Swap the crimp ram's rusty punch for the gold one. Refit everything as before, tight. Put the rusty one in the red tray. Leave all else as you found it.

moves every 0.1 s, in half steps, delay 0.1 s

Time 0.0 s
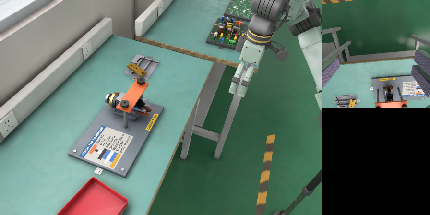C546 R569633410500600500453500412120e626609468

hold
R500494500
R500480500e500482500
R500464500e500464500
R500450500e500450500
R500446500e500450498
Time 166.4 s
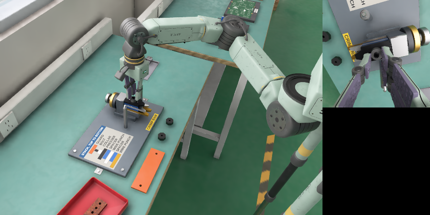C546 R486672434500600500408500540018e568626468

R494500501500376500500
R492500499500378500500e492510499
R492502499500378500500e498488496
R494500497500382500489
R498500498500420500500
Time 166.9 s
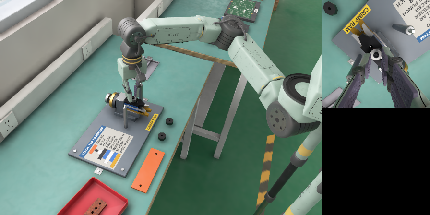C546 R484672433500600500422500438016e567626467

R500500498500468500500
R502500502500536500500
R504500504500592500500
R506502503500618500500
R506502501500624500500
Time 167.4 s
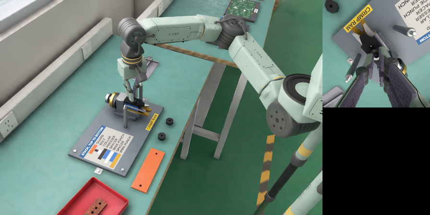C546 R485672434500600500405500469008e568624467

R508502501500626500500
R508502499500624500500
R506502497500626500500
R506502495500628498500
R506502495500626498500
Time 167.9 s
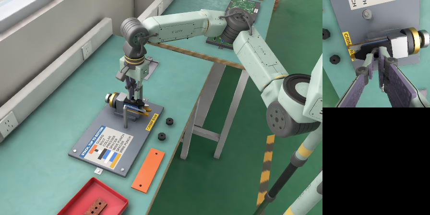C546 R486672433500600500430500571008e571617466

R503502494500628500500
R503502494500626500500e502492498
R501502494500624500500
R499502494498626498500e496500498
R497502494500626500500e494504499
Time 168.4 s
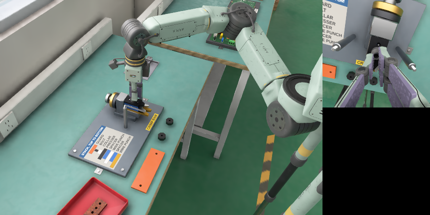C546 R487672432500600500533500594008e571613465

R497502494500626500500e494502499
R495502494500624500500e492508499
R494502497498626500500
R494502499498624500500e492506499
R494502501500626500500e492506499
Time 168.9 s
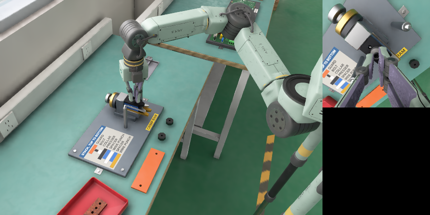C546 R485672431500600500599500513008e570614464

R494502501500626500500
R494502503498626500500
R494502503498616500500
R496502502500574500500
R498502502500530500500
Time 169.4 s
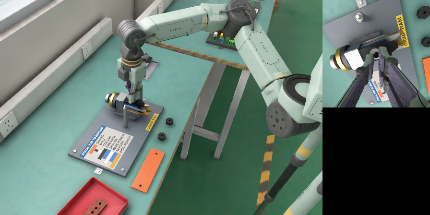C546 R484672431500600500566500425008e569609462

R500502500
hold
R500502500500498500509
R500502500500496500500
R500502500500486500500
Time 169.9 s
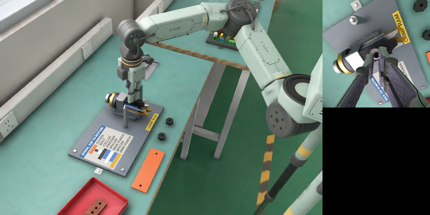C546 R484672431500600500564500423012e569609462

R502500498500448500500
R504500496500408500500e497530512
R506500497500386500500
R506500499500384500500
R506500499502380500500
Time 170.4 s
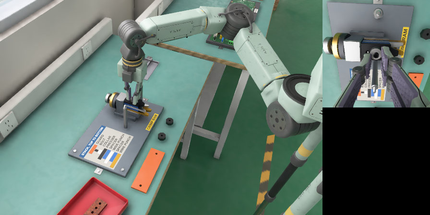C546 R485672431500600500597500476017e569614464

R506500499502380500500
R506500501500384500500
R505500506500382500500
R505500506500384500500
R505500506500380500500e499530508
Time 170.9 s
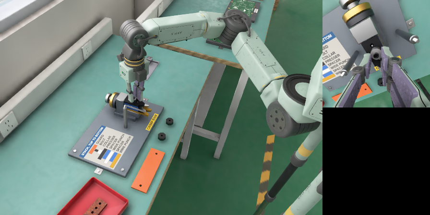C546 R486672431500600500561500579017e569621467

R503500506500382500500
R501500506500386500490
R500500504502424500500
hold
R500500498500534500500
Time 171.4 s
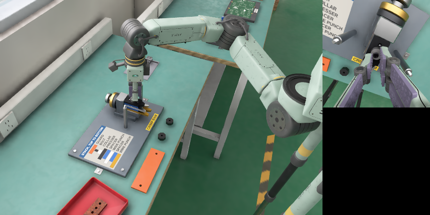C546 R487672432500600500490500600009e569626468

R500500496500588500500
R497500494500618500500
R497500494500622500497
R495500494500622500500e499480494
R496500496500622500500
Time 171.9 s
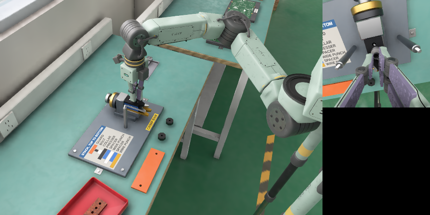C546 R486672431500600500566500575009e569622467

R494500497500622500500
R494500499500622500500
R494500501500622500500
R494500503500624500500
R494500503500622500500
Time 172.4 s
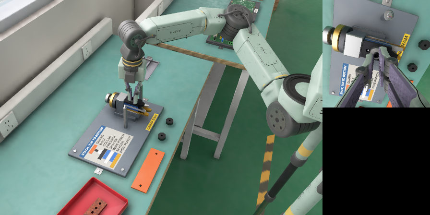C546 R485672431500600500594500467008e569613464

R494500505500614500500e501476490
R496500502500574500500
hold
hold
hold
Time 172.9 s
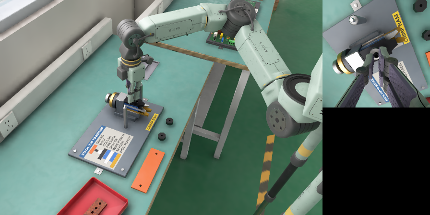C546 R484672431500600500564500423008e569610462

R500502500500500500514
hold
hold
R500500500
hold
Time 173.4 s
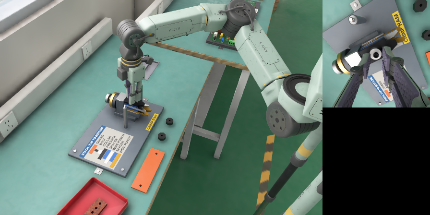C546 R484672431500600500563500423022e569610462

hold
R500494500
R500486500
R500474502
R500462504500498500500
R506456519500486500500
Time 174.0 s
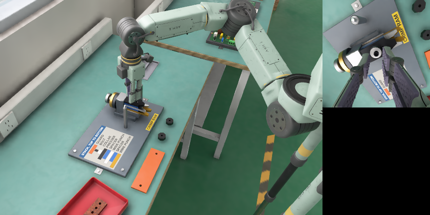C546 R484669431500600500564500423022e569608462

R513464545500470500500
R521476580500448500497
R528492608500430500500
R534506623500418500500
R534516629502412500500
